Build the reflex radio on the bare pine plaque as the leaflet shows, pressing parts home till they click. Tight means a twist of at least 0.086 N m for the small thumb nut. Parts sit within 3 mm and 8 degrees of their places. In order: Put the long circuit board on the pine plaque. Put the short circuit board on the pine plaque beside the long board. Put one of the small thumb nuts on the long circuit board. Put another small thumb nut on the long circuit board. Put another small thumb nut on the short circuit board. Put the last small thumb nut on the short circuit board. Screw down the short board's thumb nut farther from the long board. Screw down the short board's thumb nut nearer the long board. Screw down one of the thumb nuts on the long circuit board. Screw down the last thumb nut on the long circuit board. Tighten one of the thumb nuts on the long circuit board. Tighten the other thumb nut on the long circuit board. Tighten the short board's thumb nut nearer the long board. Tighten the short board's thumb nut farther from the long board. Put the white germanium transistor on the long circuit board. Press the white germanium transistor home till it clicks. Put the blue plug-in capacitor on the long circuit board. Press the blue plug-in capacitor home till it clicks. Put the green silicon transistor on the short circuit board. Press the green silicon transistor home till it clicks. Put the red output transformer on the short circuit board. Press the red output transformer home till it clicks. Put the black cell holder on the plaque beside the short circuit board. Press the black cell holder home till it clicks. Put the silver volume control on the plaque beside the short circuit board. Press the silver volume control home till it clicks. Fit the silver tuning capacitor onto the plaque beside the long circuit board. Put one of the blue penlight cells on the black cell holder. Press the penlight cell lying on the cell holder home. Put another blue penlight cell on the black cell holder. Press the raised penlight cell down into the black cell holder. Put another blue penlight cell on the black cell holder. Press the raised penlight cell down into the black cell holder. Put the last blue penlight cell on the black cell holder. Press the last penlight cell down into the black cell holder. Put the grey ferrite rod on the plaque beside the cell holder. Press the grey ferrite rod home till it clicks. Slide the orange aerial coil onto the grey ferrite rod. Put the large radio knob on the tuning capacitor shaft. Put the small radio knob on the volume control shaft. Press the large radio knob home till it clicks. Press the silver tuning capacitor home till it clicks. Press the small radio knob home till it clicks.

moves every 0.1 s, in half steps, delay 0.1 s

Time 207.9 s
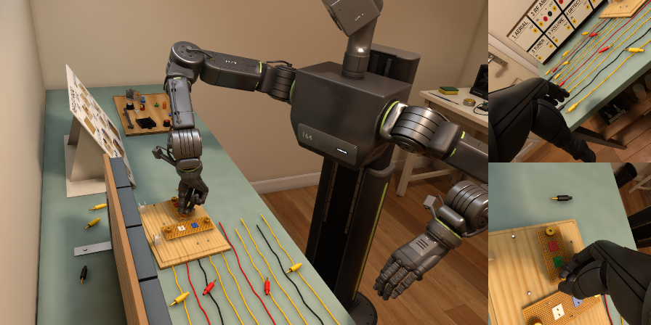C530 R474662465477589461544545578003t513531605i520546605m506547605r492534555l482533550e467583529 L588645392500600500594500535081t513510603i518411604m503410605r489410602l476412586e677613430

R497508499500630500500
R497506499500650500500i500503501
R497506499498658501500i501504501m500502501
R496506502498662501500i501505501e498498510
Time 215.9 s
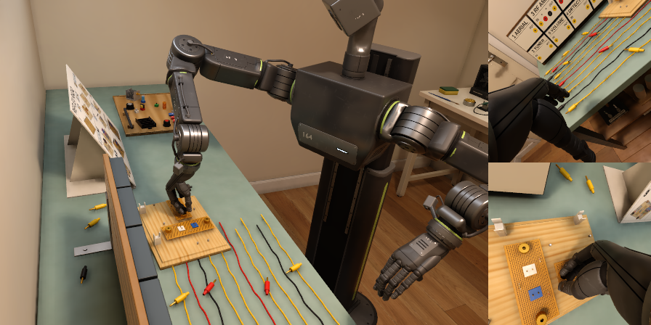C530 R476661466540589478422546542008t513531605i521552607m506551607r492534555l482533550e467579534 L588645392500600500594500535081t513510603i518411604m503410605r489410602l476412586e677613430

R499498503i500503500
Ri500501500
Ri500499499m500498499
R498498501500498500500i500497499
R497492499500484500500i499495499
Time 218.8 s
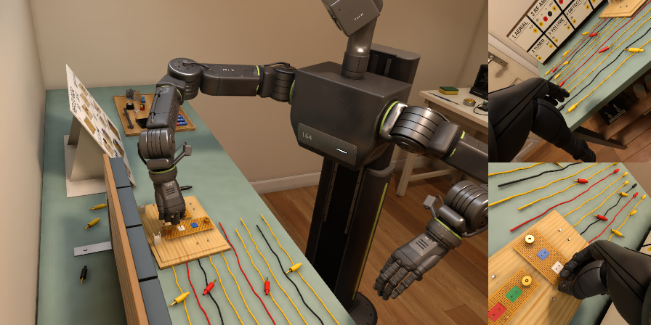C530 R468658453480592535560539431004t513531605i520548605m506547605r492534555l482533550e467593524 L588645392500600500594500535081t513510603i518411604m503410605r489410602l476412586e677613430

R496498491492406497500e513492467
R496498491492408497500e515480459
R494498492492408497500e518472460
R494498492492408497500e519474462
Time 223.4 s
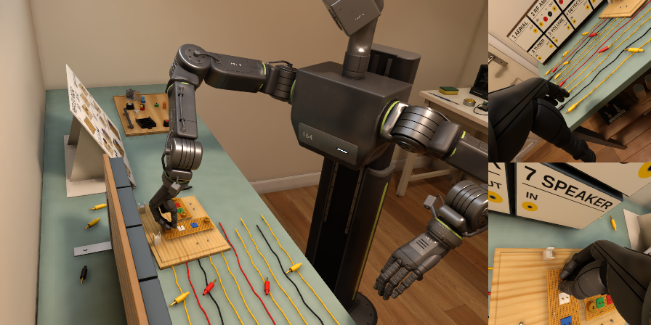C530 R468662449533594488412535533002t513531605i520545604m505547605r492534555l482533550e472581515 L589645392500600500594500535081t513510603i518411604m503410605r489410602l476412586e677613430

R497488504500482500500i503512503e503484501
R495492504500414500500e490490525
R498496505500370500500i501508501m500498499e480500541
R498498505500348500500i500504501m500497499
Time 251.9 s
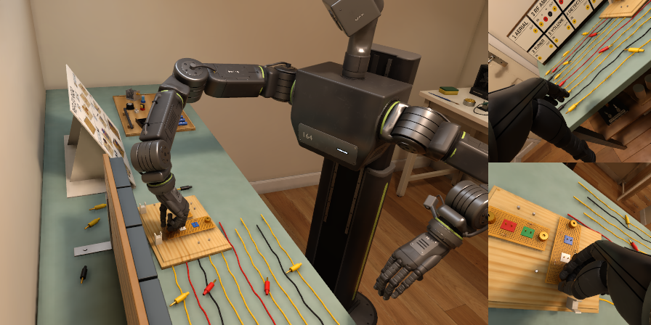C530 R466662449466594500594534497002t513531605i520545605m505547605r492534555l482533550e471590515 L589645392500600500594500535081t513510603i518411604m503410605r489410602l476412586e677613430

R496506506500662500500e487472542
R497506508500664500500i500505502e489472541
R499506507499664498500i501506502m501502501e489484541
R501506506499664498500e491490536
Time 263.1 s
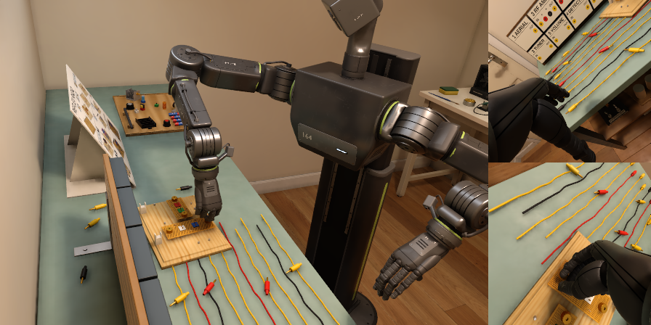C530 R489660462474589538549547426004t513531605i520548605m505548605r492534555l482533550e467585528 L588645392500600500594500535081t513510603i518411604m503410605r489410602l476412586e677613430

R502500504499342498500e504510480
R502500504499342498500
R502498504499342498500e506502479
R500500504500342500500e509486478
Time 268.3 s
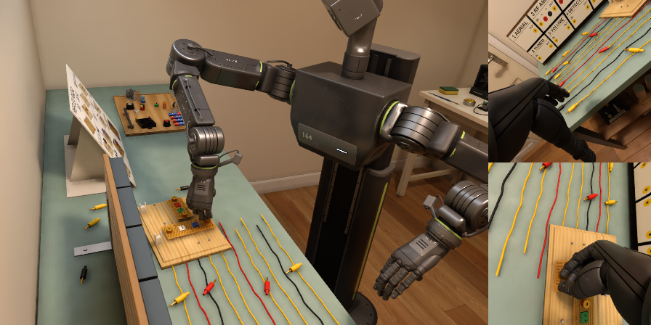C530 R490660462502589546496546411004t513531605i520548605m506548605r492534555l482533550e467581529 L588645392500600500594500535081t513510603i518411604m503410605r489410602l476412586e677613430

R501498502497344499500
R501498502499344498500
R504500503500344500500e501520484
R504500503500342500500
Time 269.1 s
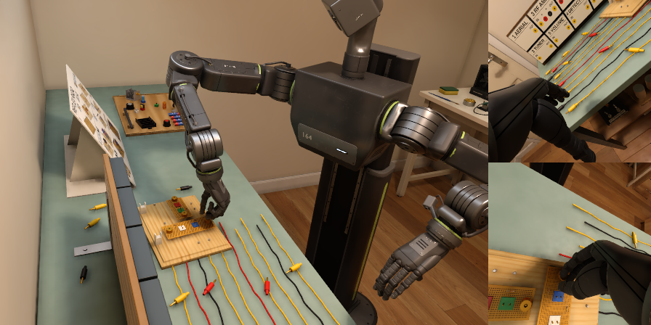C530 R489660461455589491587546517004t513531605i520548605m506548605r492534555l482533550e467587525 L588645392500600500594500535081t513510603i518411604m503410605r489410602l476412586e677613430

R499500503500344500500e515458477
R499500503500344500500e514462480
R499504503500352500500
R501510502500390500500
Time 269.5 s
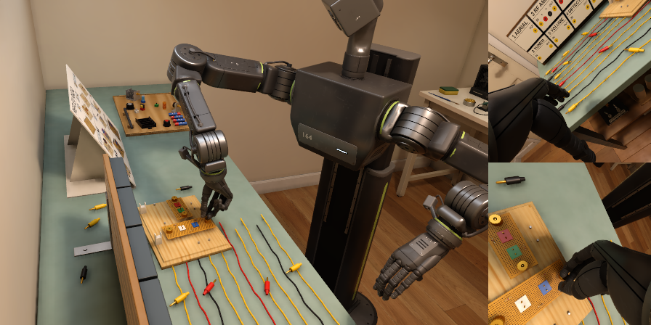C530 R490660460477589460546546576004t513531605i520548605m506548605r492534555l482533550e469581522 L588645392500600500594500535081t513510603i518411604m503410605r489410602l476412586e677613430

R501516502500444500500
R500512500500520500500e503502492
R500508500500584500500e502498495
R499504498500628500500e501498497
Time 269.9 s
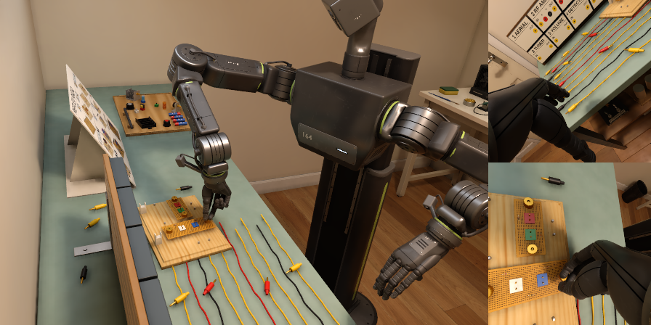C530 R490662460484589457533545583002t513531605i520546604m505547605r492534555l482533550e469582521 L588645392500600500594500535081t513510603i518411604m503410605r489410602l476412586e677613430

R499504498500648500500
R498504501500656500500i500503502m500502501
R496504502500658500500
R497504504500660500500i501504502e499490512
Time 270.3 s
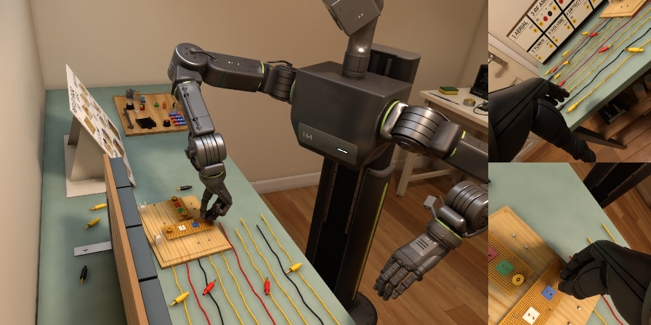C530 R489662460458589480581546537002t513531605i519545604m505546604r492534555l482533550e469582521 L589645392500600500594500535081t513510603i518411604m503410605r489410602l476412586e677613430

R497504504499660498500i501505502
R497504504499660498500i501506502m500503502
R497504504499660498500i502507502e497490517
R497504504499660498500e494500519
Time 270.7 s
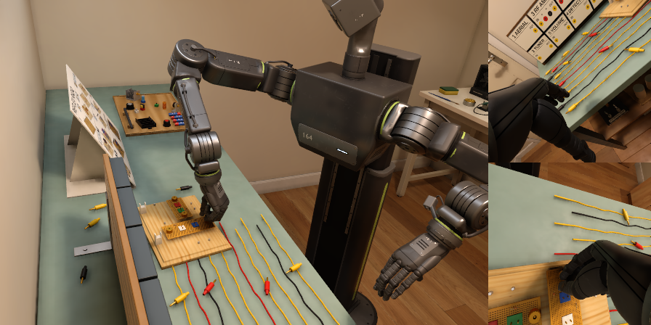C530 R489662461458589518581546464001t513531605i519544605m505547605r492534555l482533550e469580523 L589645392500600500594500535081t513510603i518411604m503410605r489410602l476412586e677613430

R499504503500660500500i502508502
R499504503500660500500i502508502m500504502e495500516
R500504504500660500500i502509502
R500504504499660498500e494510514
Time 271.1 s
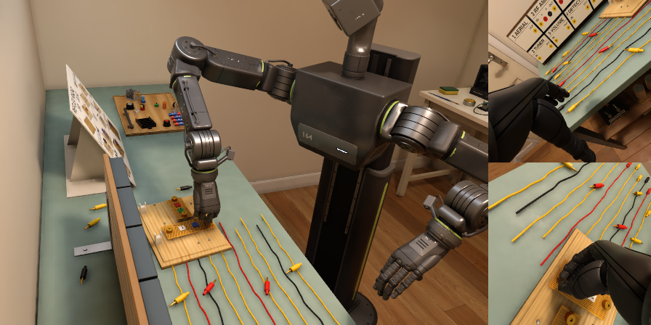C530 R490662462486589544526546415002t513531605i519545605m505547605r492534555l482533550e469579526 L588645392500600500594500535081t513510603i518411604m503410605r489410602l476412586e677613430

R499504503500660500500i502509502
R499504503500660500500m500504502
R501504502498660501500i502509503
R501504502498660501500e505492488
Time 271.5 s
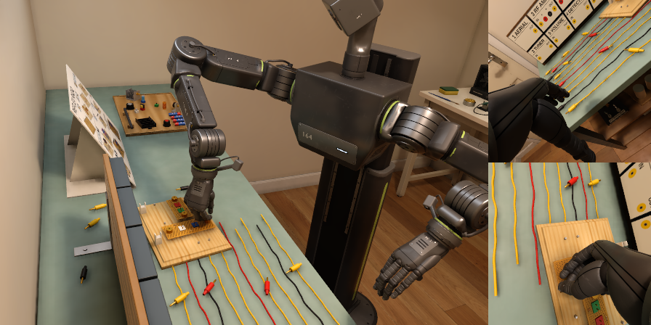C530 R491662463524588540453547425003t513531605i520546605m505547605r492534555l482533550e468579527 L588645392500600500594500535081t513510603i518411604m503410605r489410602l476412586e677613430

R501504502498658501500i502510503m501505502
R501506502500658500500e509492478
R501504502500652500500
R499496503500612500500
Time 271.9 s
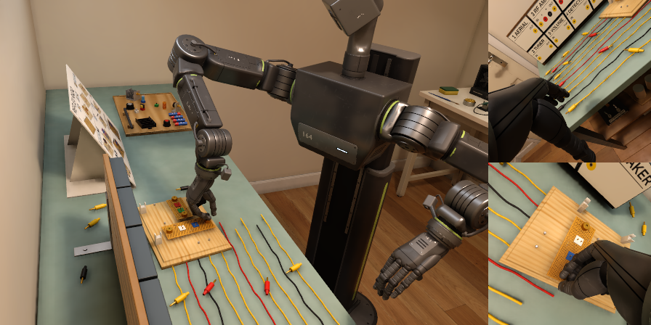C530 R492662462546589503412546494003t513531605i520546605m505548605r492534555l482533550e469577525 L588645393500600500594500535081t513510603i518411604m503410605r489410602l476412586e677613430

R496488502501560502500i503511502
R496488502500482500500m500503501
R497490499500418500500i502508501m500501500e498496510
R498496501500374500500i501504501m500497499e495502516
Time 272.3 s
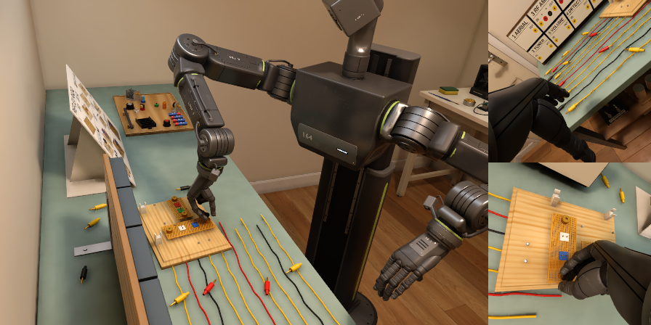C530 R491660461546589500411546502009t513531605i522554607m506551607r492534555l482533550e469576525 L588645392500600500594500535081t513510603i518411604m503410605r489410602l476412586e677613430

R500498500500354500500i500501500m500497499
R500498500500348500500i498494499
R500498500498344501500i498492498e492512515
R501498502497344499500i498493498m500499499
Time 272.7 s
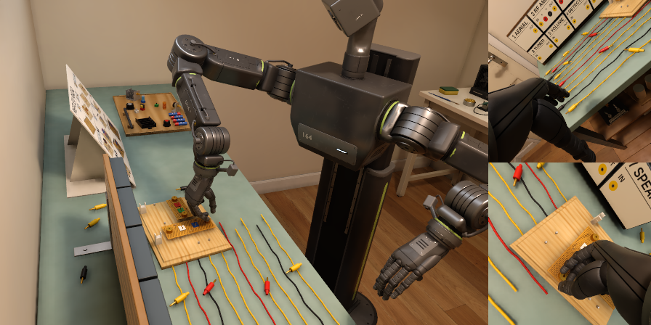C530 R491660462536589530431547445007t513531605i521553607m506549606r492534555l482533550e469577527 L588645392500600500594500535081t513510603i518411604m503410605r489410602l476412586e677613430

R501500502497344499500
R501500502497344499500i500498500e495520503
R501500502498342501500
R501500502498342501500
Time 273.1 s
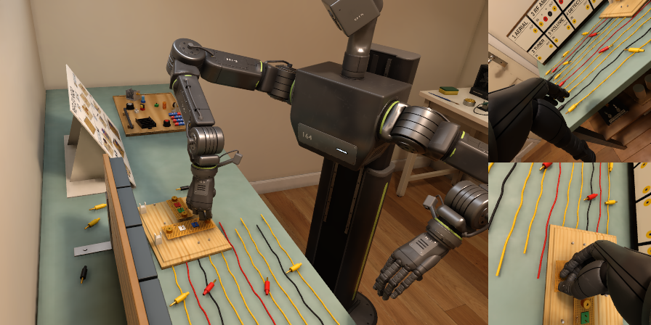C530 R490660462502589546496546411004t513531605i520548605m506548605r492534555l482533550e467580528 L588645392500600500594500535081t513510603i518411604m503410605r489410602l476412586e677613430

R502498504498342501500
R501498502499344498500e498526487
R502500504499344498500
R502500504499342498500e504512480
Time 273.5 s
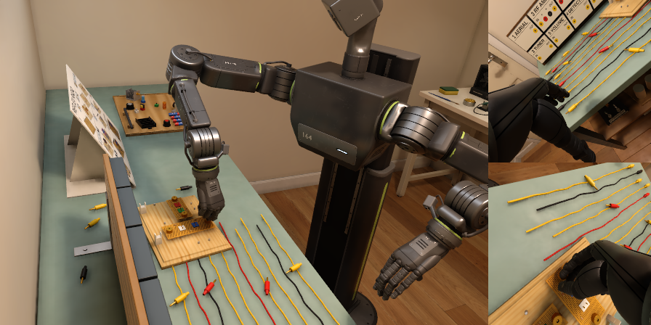C530 R489660462467589532564546438004t513531605i520547606m506548605r492534555l482533550e467584528 L588645392500600500594500535081t513510603i518411604m503410605r489410602l476412586e677613430

R502500504498342501500
R502500504500342500500e506504479
R502498504500342500500e507496479
R499498503500342500500e511478477
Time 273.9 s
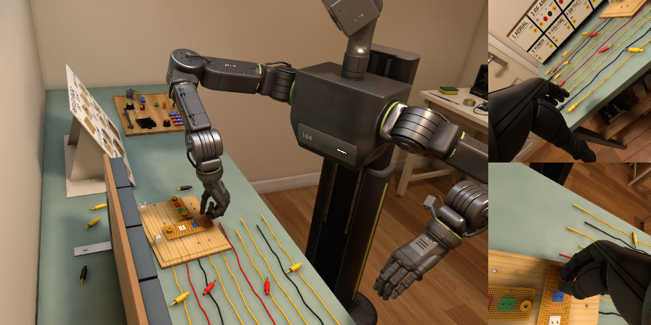C530 R489660461455589491587546517004t513531605i520547606m506548605r492534555l482533550e468586524 L588645392500600500594500535081t513510603i518411604m503410605r489410602l476412586e677613430

R499500503499344498500e514466478
R500502504500344500500e514464480
R500504504500352500500
R502502504500390500500
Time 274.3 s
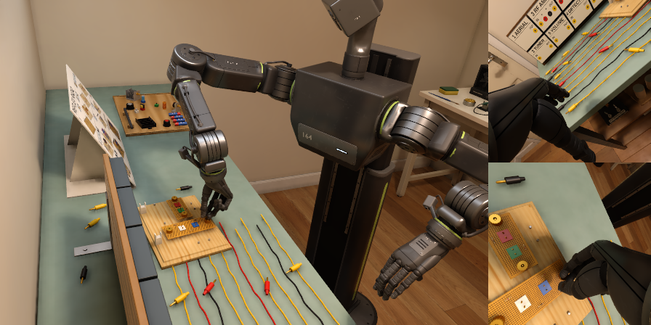C530 R490660460477589460546546576004t513531605i520547606m506548605r492534555l482533550e469581522 L588645392500600500594500535081t513510603i518411604m503410605r489410602l476412586e677613430

R501502502500436500500
hold
R499500503
hold
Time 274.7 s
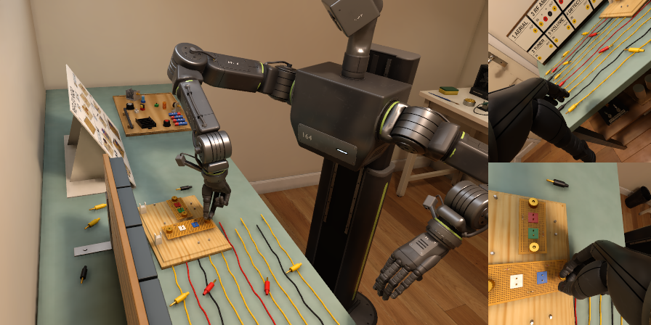C530 R490661460489589456523546586004t513531605i520547606m506548605r492534555l482533550e469582522 L588645392500600500594500535081t513510603i518411604m503410605r489410602l476412586e677613430

hold
R499506503e503500492
R501512502500508500500e504500489
R500512500500548500500e504500489
R500508500500594500500e502502495
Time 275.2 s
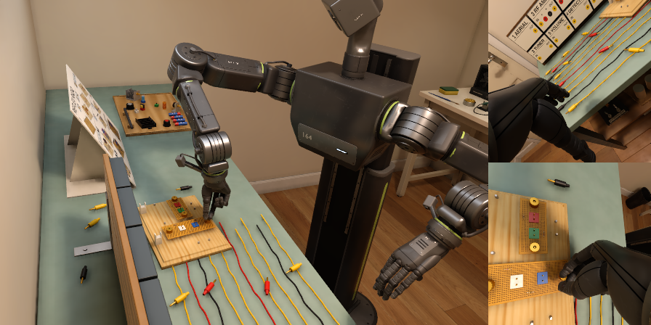C530 R490661460489589456523546586003t513531605i520547605m506548605r492534555l482533550e469581521 L588645392500600500594500535081t513510603i518411604m503410605r489410602l476412586e677613430

R500506500500630500500e501502497
R498506501500648500500i500503501
R498504501500654500500i500504501e500494504
R496504502500658500500i501505501m499502501
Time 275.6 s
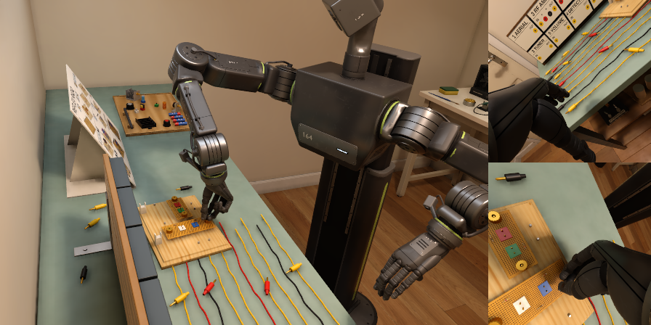C530 R489662460466589469566546560001t513531605i519544604m506546604r492534555l482533550e470581521 L589645392500600500594500535081t513510603i518411604m503410605r489410602l476412586e677613430

R496504502500658500500i501506502m499502502e503480505
R496504502500658500500i501506502m500503502e497492513
R498504501499658498500i502507502
R497504504499658498500m500503502e491506522
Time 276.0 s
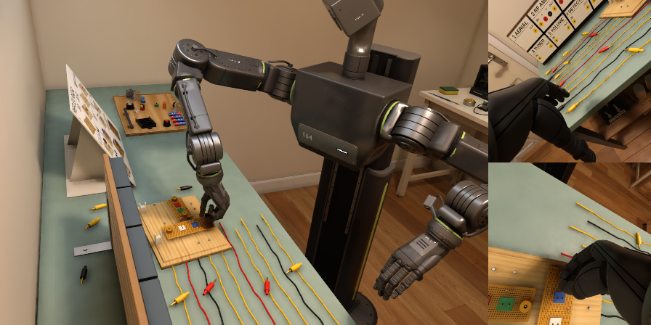C530 R489662461454589505588546491002t513531605i519545604m505546604r492534555l482533550e470579522 L589645392500600500594500535081t513510603i518411604m503410605r489410602l476412586e677613430

R497504504498660501500i502508502
R497504504500660500500m500504502e491508522
R499504503500658500500i502508502
R499504503498658501500m501504502e492510520
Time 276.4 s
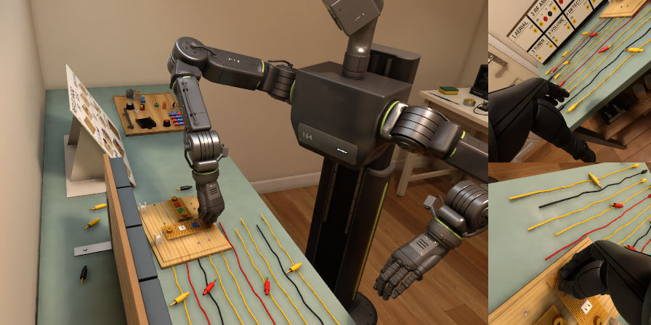C530 R489662462473589538551546427002t513531605i520546604m505546605r492534555l482533550e469579525 L588645392500600500594500535081t513510603i518411604m503410605r489410602l476412586e677613430

R499504503498658501500
R500504504498658501500i502508503
R500504504498658501500i502509503m500505502
R500504504500658500500e505486493
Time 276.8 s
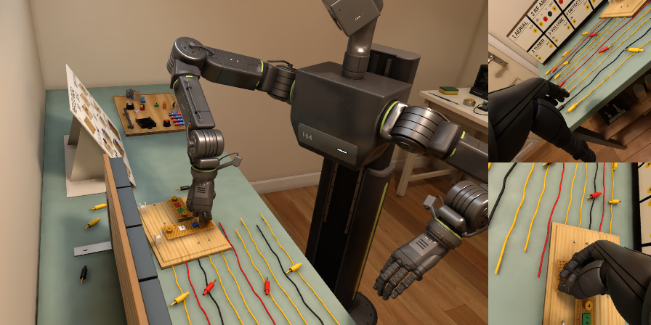C530 R490662463510589545479546414002t513531605i520546604m505547605r492534555l482533550e468579527 L588645392500600500594500535081t513510603i518411604m503410605r489410602l476412586e677613430

R499506503500660500500
R499506503500660500500i502510503
R499506503501660502500e509492478
R499504503501650502500
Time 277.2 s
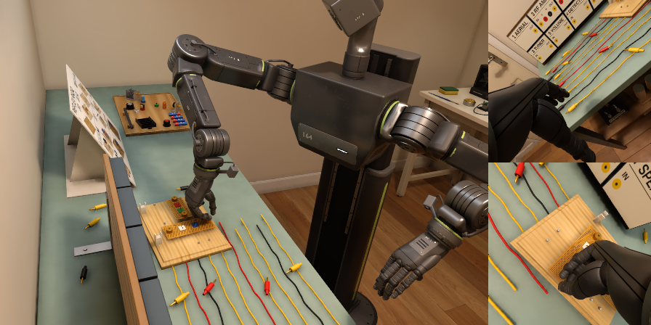C530 R491662462541589522421546459002t513531605i520546605m505547605r492534555l482533550e469577526 L589645392500600500594500535081t513510603i518411604m503410605r489410602l476412586e677613430

R499496503501610502500
R497488504501558502500i502512502m501505502
R496486502500482500500
R498490501500418500500m500501500e496500511
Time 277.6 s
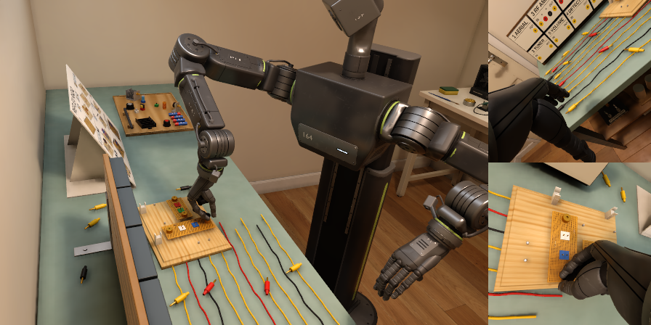C530 R491661461545589493412546516007t513531605i520551606m506551607r492534555l482533550e470576525 L588645392500600500594500535081t513510603i518411604m503410605r489410602l476412586e677613430

R501496502500374500500m500497499e495500516
R501498502500354500500i500501500m499496498
R501500502500346500500i499495500
R500498500500344500500i499492498m500498499e491516513
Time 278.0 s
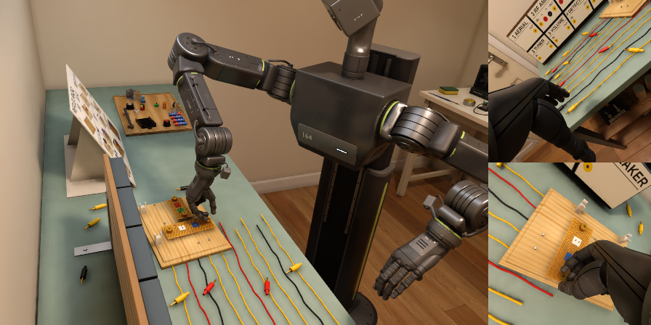C530 R491660462543589517417546469009t513531605i521557607m506549606r492534555l482533550e469576526 L588645392500600500594500535081t513510603i518411604m503410605r489410602l476412586e677613430

R500498500497344499500i499490498
R501498502497344499500i498490497e494520505
R501500502497342499500i499496499
R501500502500342500500i500499500
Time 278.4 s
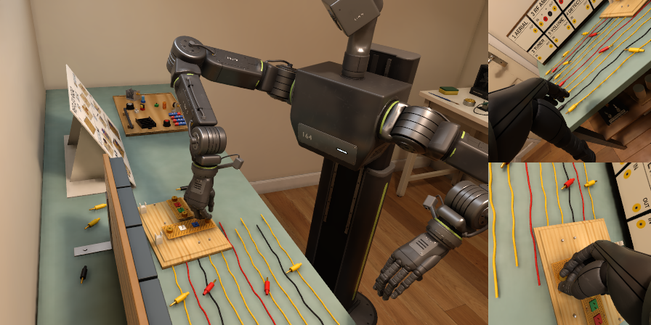C530 R491660462516589543468546417004t513531605i520548605m506548605r492534555l482533550e468579528 L588645392500600500594500535081t513510603i518411604m503410605r489410602l476412586e677613430

R501500502500342500500i500501500e496524493
R501500502500344500500
R501498502499344498500i500501500
R502500504499344498500e500522487
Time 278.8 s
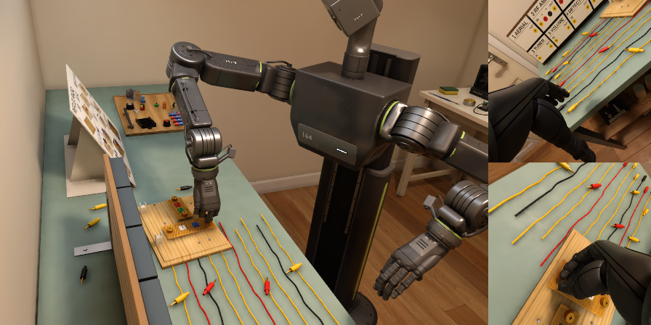C530 R489660462474589538549546426003t513531605i520547605m506547605r492534555l482533550e467584527 L588645392500600500594500535081t513510603i518411604m503410605r489410602l476412586e677613430

R502500504499342498500e503514483
R502498504499342498500e505504482
R502498504499342498500
R502498504500342500500e506496481
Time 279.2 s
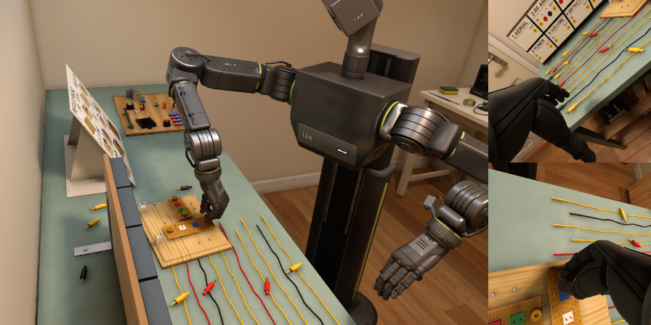C530 R489660461454589506588546488004t513531605i520548605m506547605r492534555l482533550e467586525 L588645392500600500594500535081t513510603i518411604m503410605r489410602l476412586e677613430

R500500504500342500500e510482479
R500500504500342500500e514468478
R500502504500344500500e513470480
R499504503500352500500e514468482
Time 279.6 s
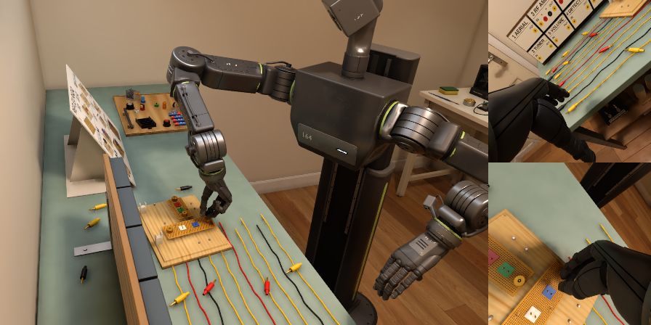C530 R489660461463589473572546552004t513531605i520548605m506547605r492534555l482533550e468584523 L588645392500600500594500535081t513510603i518411604m503410605r489410602l476412586e677613430

R501510502500390500500
R498514501502444499500
R500512500500520500500e504500489
R500508500500584500500e503500492
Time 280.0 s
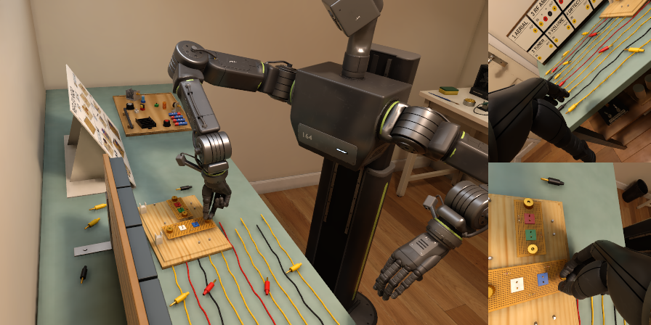C530 R490662460487589456526546585003t513531605i520547605m506547605r492534555l482533550e470580520 L588645392500600500594500535081t513510603i518411604m503410605r489410602l476412586e677613430

R500506500500628500500e499504498
R498504501500648500500
R498504501500656500500e497500508
R496502502500658500500i501504502m500502502
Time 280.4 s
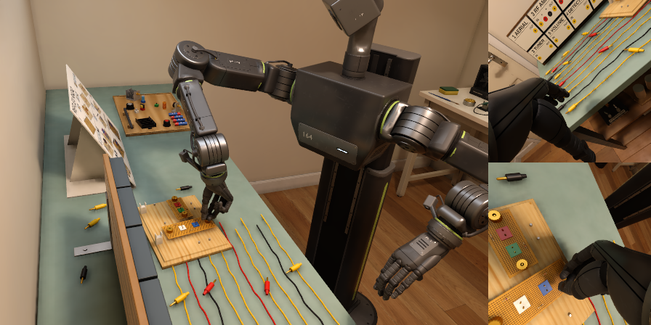C530 R489662460466589469565546560002t513531605i519545604m505546604r492534555l482533550e470580520 L589645392500600500594500535081t513510603i518411604m503410605r489410602l476412586e677613430

R496502502500660500500e500488509
R496502502499660498500i501505502m500503502e496494515
R498504501499660498500e494500519
R499504503498660501500i501505502e491506522
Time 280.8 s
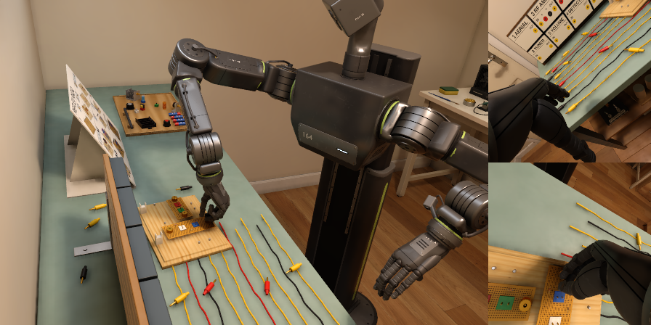C530 R489662461454589505588546491002t513531605i519545605m505546605r492534555l482533550e470579522 L589645392500600500594500535081t513510603i518411604m503410605r489410602l476412586e677613430

R499504503498660501500i502506502m500503501
R499504503498660501500i502507502m500504501e493504521
R499504503499660498500e494504519
R499504503497660499500i502508502e492510520
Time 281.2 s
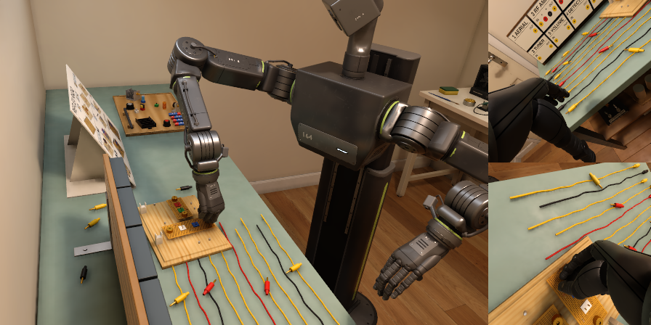C530 R489662462472588538551547428002t513531605i519545605m505547605r492534555l482533550e469579525 L588645392500600500594500535081t513510603i518411604m503410605r489410602l476412586e677613430

R499504503497660499500i502509502m500504502
R499504503498660501500
R501504502500660500500i502510502
R501504502500660500500e499506498
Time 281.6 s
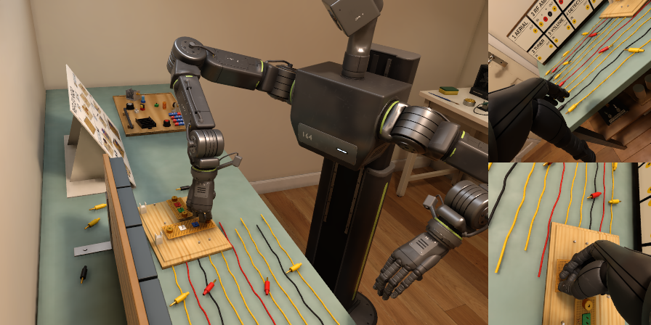C530 R490662463510589545479546414002t513531605i520545605m505547605r492534555l482533550e468579527 L588645392500600500594500535081t513510603i518411604m503410605r489410602l476412586e677613430

R501504502498660501500i502510503
R501504502498658501500
R501504502498658501500e505502482
R501504502500652500500i502510503
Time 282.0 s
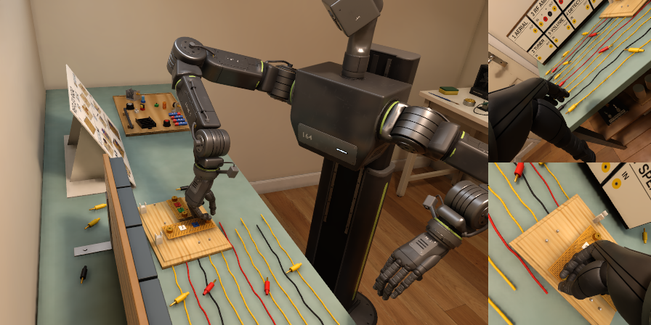C530 R491662462543589517417546467003t513531605i520546605m505547605r492534555l482533550e468579527 L588645392500600500594500535081t513510603i518411604m503410605r489410602l476412586e677613430

R499496503500612500500m500504503
R498488501500560500500m500504502
R496488500500482500500i503510502
R497490499500418500500m500501500e498496510
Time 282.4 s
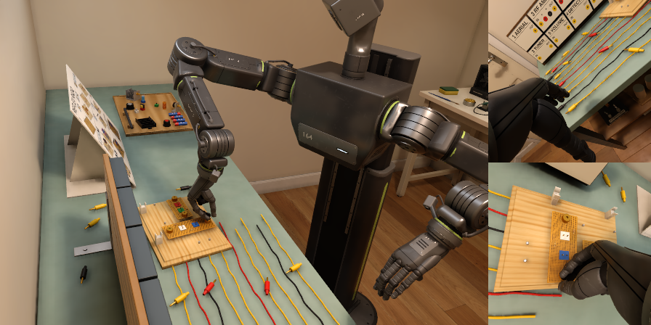C530 R492661461545589493413546515006t513531605i520550607m505551607r492534555l482533550e469579526 L589645392500600500594500535081t513510603i518411604m503410605r489410602l476412586e677613430

R498494501500374500500m500497499e497498513
R501496502500362500500i499498499m500497498
R501498502498394501500i498493498m500497498
R499500503498438501500i498492498
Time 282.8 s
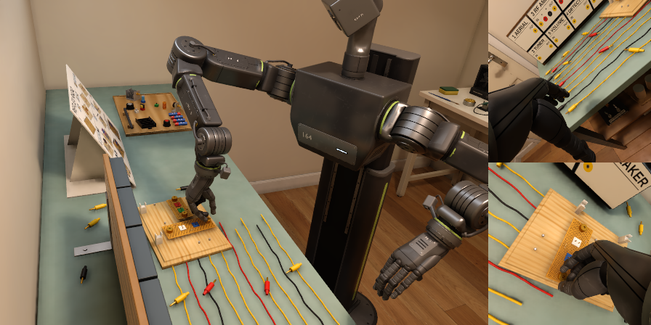C530 R491660462543589517417546470008t513531605i522556607m505549606r492534555l482533550e468578527 L588645392500600500594500535081t513510603i518411604m503410605r489410602l476412586e677613430

R499500503
hold
hold
hold
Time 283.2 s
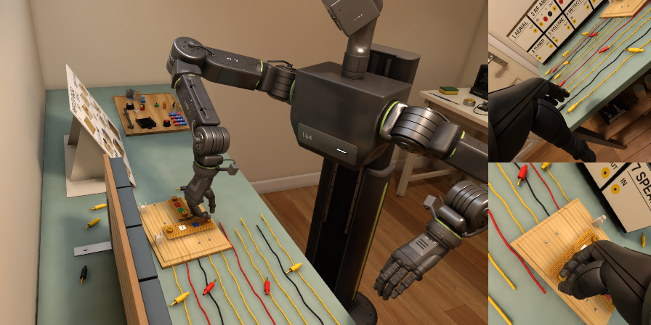C530 R491660462537589527428546448004t513531605i520548605m505548605r492534555l482533550e468579528 L588645392500600500594500535081t513510603i518411604m503410605r489410602l476412586e677613430

R501500502500452500500
R504500503500404500500e497508504
R504502503500366500500
R503500501500352500500
